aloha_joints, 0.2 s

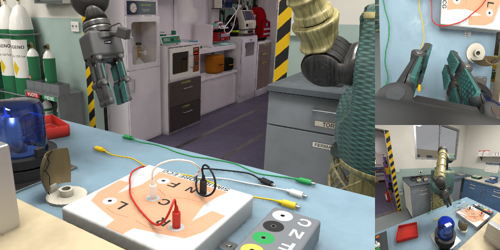R joints 151 12 -33 96 30 -65 51, 681 -517 172, 9 37 -92, 98 -21 1, 32. Torso joints 526. Base. Camera 1273 105 360, -78 -55 -29, -58 82 0
[2.638, 0.206, -0.579, 1.680, 0.530, -1.142, 0.889, 0.28, 0.526, 0.000, 0.000, 0.000]

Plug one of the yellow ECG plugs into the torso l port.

[2.610, 0.173, -0.627, 1.704, 0.450, -1.064, 0.826, 0.28, 0.526, 0.000, 0.000, 0.000]
